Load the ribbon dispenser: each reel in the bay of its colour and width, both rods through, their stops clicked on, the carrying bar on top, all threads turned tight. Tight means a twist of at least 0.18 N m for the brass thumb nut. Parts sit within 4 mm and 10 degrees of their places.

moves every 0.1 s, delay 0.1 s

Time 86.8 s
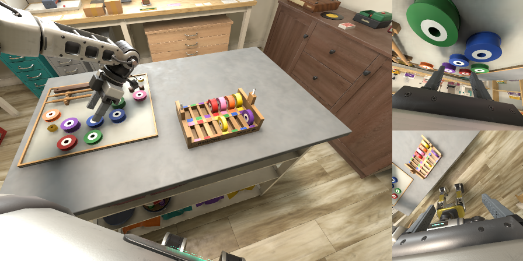C552 R556493283500600500596500473110e594467229 L414600341440567457558500419060e413524315 E516552

L498515499
L499512499
L500507500
hold
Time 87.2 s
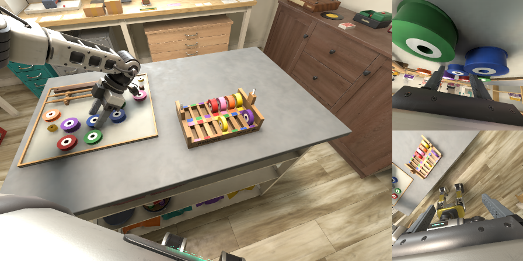C552 R556493283500600500596500473110e594467229 L414605341440567457558500419060e414527315 E516552

hold
L500500499500500500488
hold
hold
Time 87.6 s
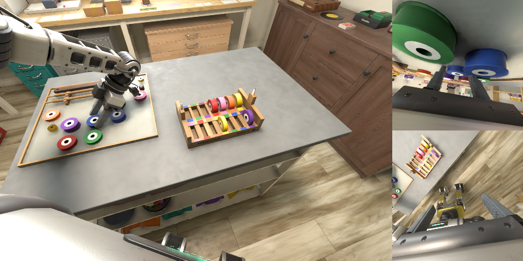C552 R556493283500600500596500473110e594467229 L414605341440567457558500419051e414527315 E516552

hold
hold
L500500500500500500495
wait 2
L503487500500500500504
L510474500501500498500
L528468500505502490500
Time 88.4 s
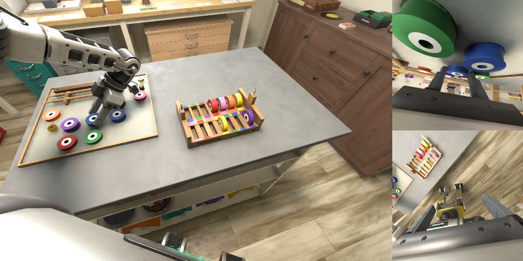C552 R556493283500600500596500473110e594467229 L416599341440568457558500418051e413524314 E516552

L545467499509503482500
L554468498510503480500
L558471498509503480500
L559474498508503481500
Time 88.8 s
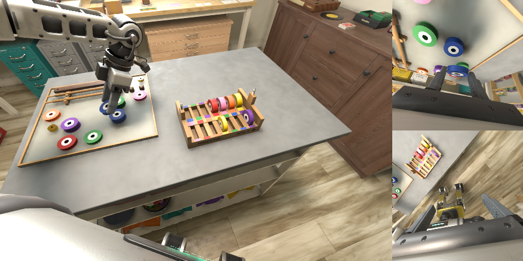C552 R556493283500600500596500473110e594467229 L438585340461587472553496415051e408516310 E516552

L560475498508503482500e507486501
L562477498508503483500e511486503
L563479497508503483500e513489504
L563481497508503483500
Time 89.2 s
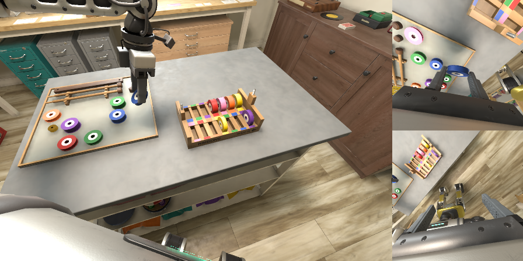C552 R556493283500600500596500473110e594467229 L466575339484598485547494412051e413510312 E516552

L564482497508502483500
L565486497508502483500
L566490498508503482500
L566496498509504481500e520501508
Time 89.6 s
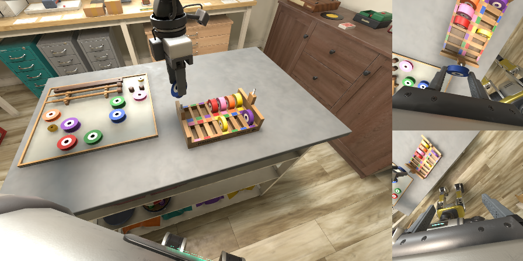C552 R556493283500600500596500473110e593467229 L495568338510600498542494409051e422509315 E516552

L566503498510504479500e521504508
L565513498511504478500e517511508
L560525499511503477500e514520509
L547538501511503477500
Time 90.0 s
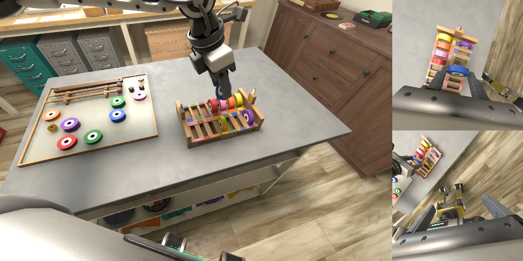C552 R556493283500600500596500473110e593467229 L523573337541591512535496406051e430513319 E516552

L533547500511504478500
L519543499508503483500
L508533499505502489500
L501519500503501495500
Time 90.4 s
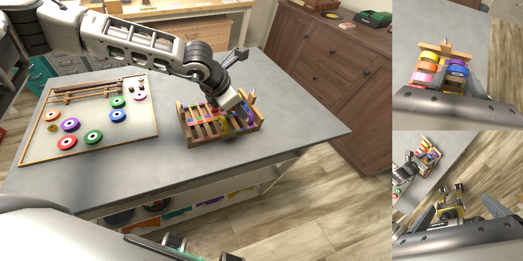C552 R556493283500600500596500473110e594467229 L533590337563575519530499405051e430527321 E516552

hold
hold
L500501500
hold
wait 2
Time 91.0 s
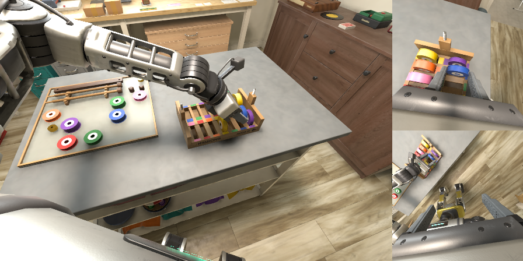C552 R556493283500600500596500473110e594467229 L533592337564574520530500405051e430529321 E516552

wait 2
L501501501
L501503501
L501508500
L500513500
L500514500
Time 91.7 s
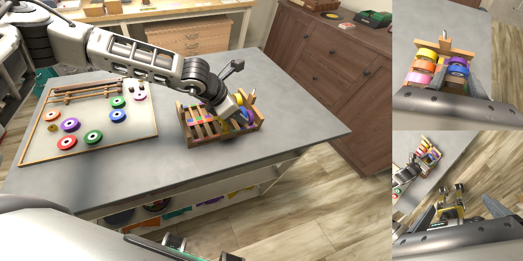C552 R556493283500600500596500473110e594467229 L534595337564574520530500405051e430531321 E516552

L500513500
L500508500
L500503500500500500510
L499501501500500500509
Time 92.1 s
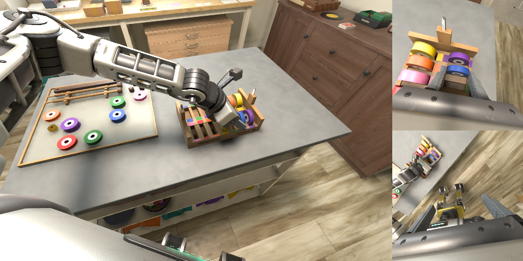C552 R556493283500600500596500473110e594467229 L534599337564574520530500405051e431534321 E516552

hold
L500501500
hold
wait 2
L498489500498499504500e504483502
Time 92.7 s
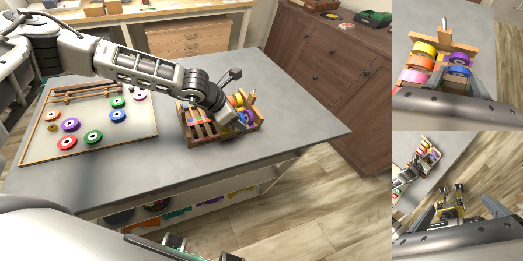C552 R556493283500600500596500473110e594467229 L534599337564574520530500405060e431534321 E516552

L493476500494497509500
L481465499490495516500
L467460496487494521500
L453465494486494522500
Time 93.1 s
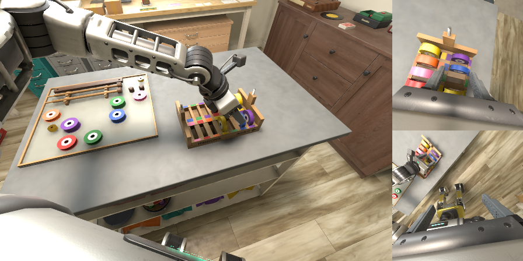C552 R556493283500600500596500473110e593467229 L529590337552584516535496406060e432523321 E516552

L442475494486493522500
L436485494486494522500
L434493494487494521500
L434499495488494519500
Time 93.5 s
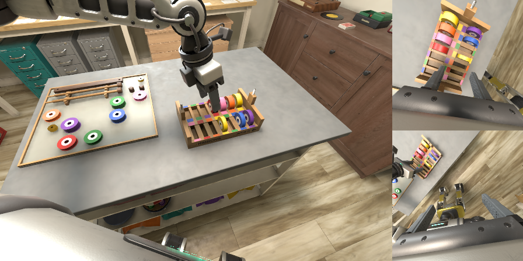C552 R556493283500600500596500473110e594467229 L505578334521598500546490412060e425512317 E516552

L434503495489495518500e478497490
L434507495489495518500e479499490
L434509495489494518500e480503491
L434512495489494518500e481505491
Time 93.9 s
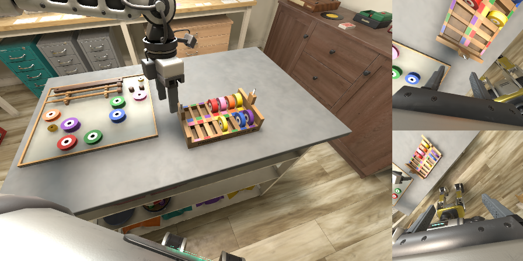C552 R556493283500600500596500473110e594467229 L477579332495598483556489418060e414511313 E516552

L435514495489495518500
L436515495489495519500
L436517494488494520500
L438519494486493523500
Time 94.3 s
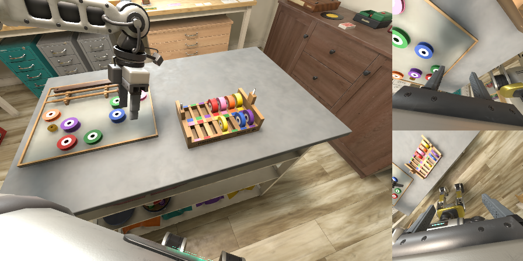C552 R556493283500600500596500473110e594467229 L445585329469588463566492425060e406515309 E516552

L442519494486494524500
L456517496490496517500e505509505
L472515497495498509500
L487509499
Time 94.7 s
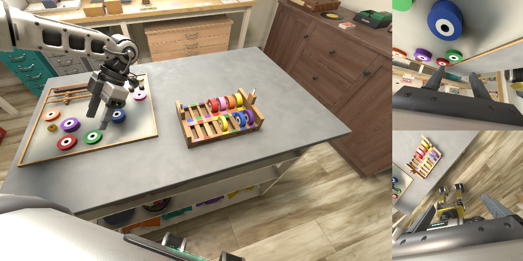C552 R556493283500600500596500473110e594467229 L423593326451568446573499432060e407520310 E516552

L496503500500500502500
hold
L500500500500500500500
hold
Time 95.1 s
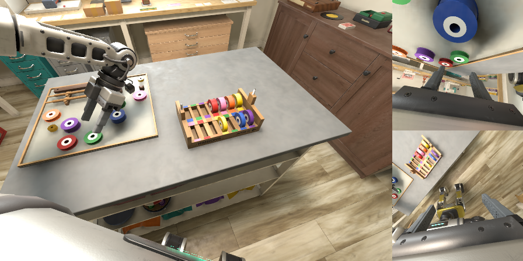C552 R556493283500600500596500473110e594467229 L421594326450567445574500432060e407521311 E516552

hold
L497508497
L494515494
L493518494
L495517496
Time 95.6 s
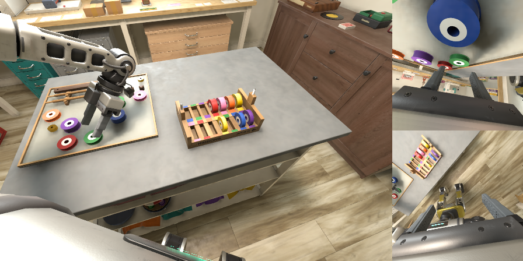C552 R556493283500600500596500473110e594467229 L419600324450567445574500432060e406523310 E516552

L498515498
L500512499
L500507500
hold
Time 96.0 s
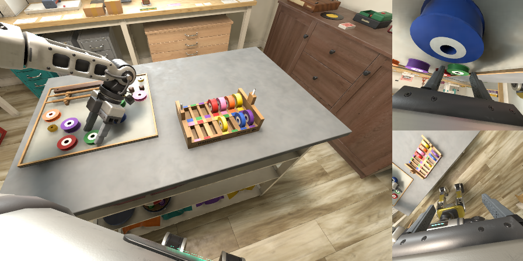C552 R556493283500600500596500473110e594467229 L419605324450567445574500432060e407525311 E516552

hold
L500499500500500500488
hold
hold
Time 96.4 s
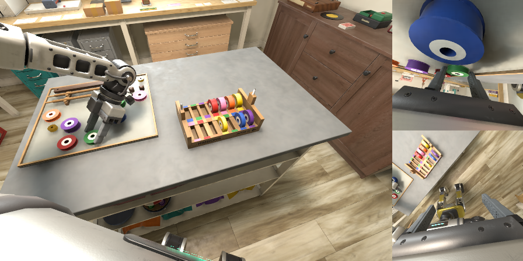C552 R556493283500600500596500473110e594467229 L419605324450567445574500432051e407525311 E516552

hold
L510488501502501497494
L523476503504502493500
L537469504508504486500
L548467505512506480500
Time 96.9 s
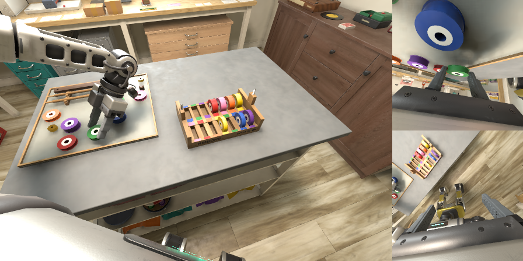C552 R556493283500600500596500473110e594467229 L428596325456576452571496429051e405520309 E516552

L554468506513506479500
L556469506512505481500e503483498
L558471506511505482500e509483502
L559473506510505483500
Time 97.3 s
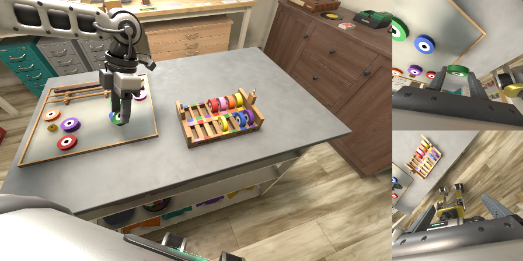C552 R556493283500600500596500473110e593467229 L453582328478594472562491422051e405513307 E516552

L560476505510505483500
L562478505510505483500
L563481506511505482500
L564484507511505481500e520492508
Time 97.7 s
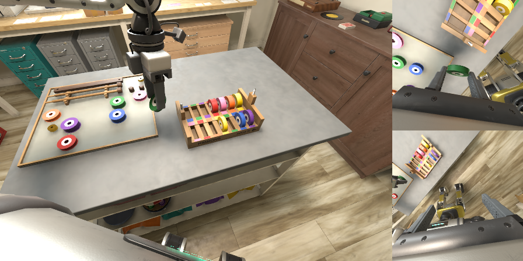C552 R556493283500600500596500473110e593467229 L480572330502599489553489416051e412509311 E516552

L566490507512506480500
L567497507513506479500
L565510506514506478500
L560522507515507476500
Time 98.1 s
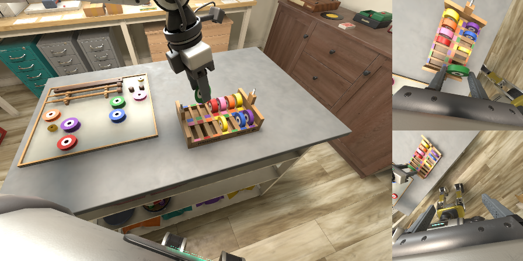C552 R556493283500600500596500473110e593467229 L510570333532595506542492409051e422510316 E516552

L547537506515507476500
L532547505513506479500e501534507
L518543502510505484500e498532504
L508533500506504489500e495529501
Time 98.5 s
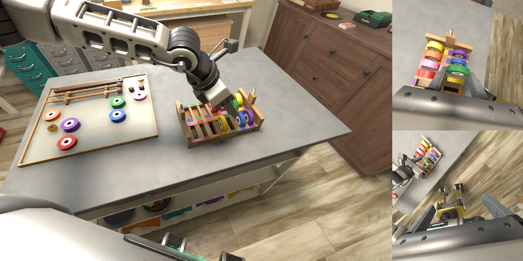C552 R556493283500600500596500473110e594467229 L526587335560578519531499405051e424523319 E516552

L501519499503502495500e497516500
L499507500501500499500
hold
hold
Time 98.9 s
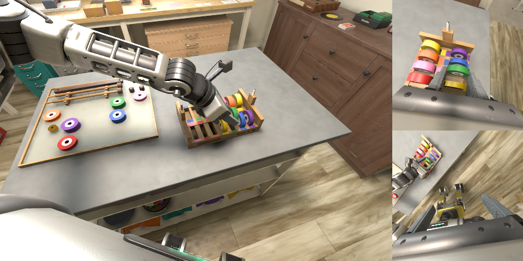C552 R556493283500600500596500473110e594467229 L526592335564574520530500404051e423527319 E516552

hold
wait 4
L500502500
L500504500
L500508500500500499500
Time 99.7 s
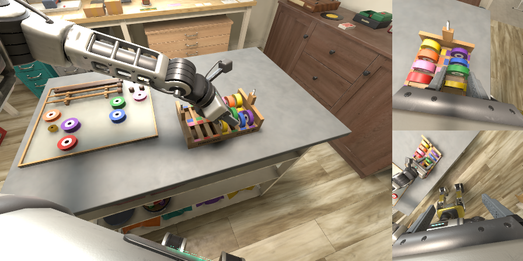C552 R556493283500600500596500473110e594467229 L526593335564574520530500405051e423527319 E516552

L500512501
L500514501
L500513500
L500508499
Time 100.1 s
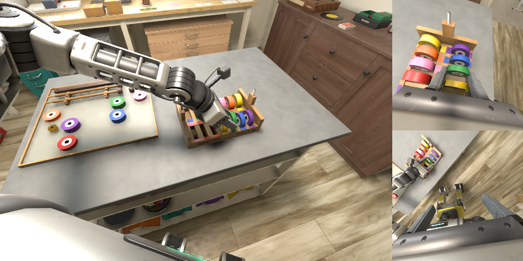C552 R556493283500600500596500473110e594467229 L526598335565574520530500405051e424532319 E516552

L500502500500500500510
hold
hold
hold
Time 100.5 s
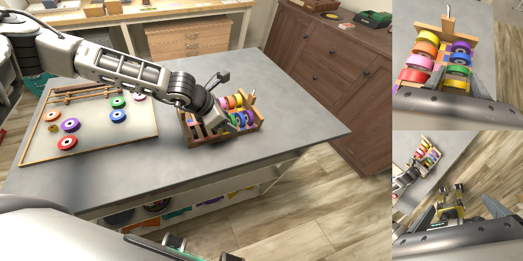C552 R556493283500600500596500473110e594467229 L526599335565574520530500405061e424533319 E516552

hold
hold
L499489500500500502500
L495476500500499503500
L484466498500499506500e488470495
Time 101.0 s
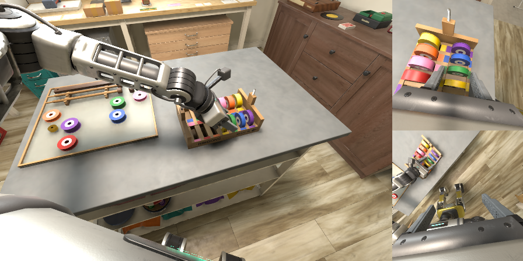C552 R556493283500600500596500473110e594467229 L525594335563575520530500405061e423529319 E516552

L470462497501498509500e481466490
L459464496501498509500e470469483
L454468495500498508500
L450471494500499507500
